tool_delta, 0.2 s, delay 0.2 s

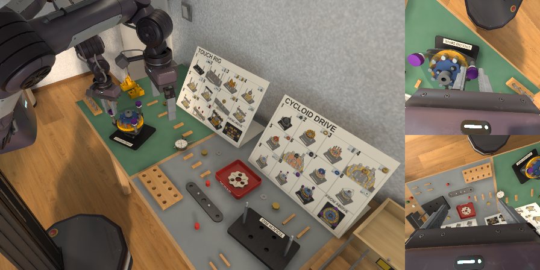R -107 469 631, 0 100 0, -45 0 89, 110. L -378 729 929, 0 100 0, -94 0 35, 24. Base. Camera 869, 0 68 73, 100 0 0

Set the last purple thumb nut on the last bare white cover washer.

R500500500500500500500 L500501501499500511511 B500500500
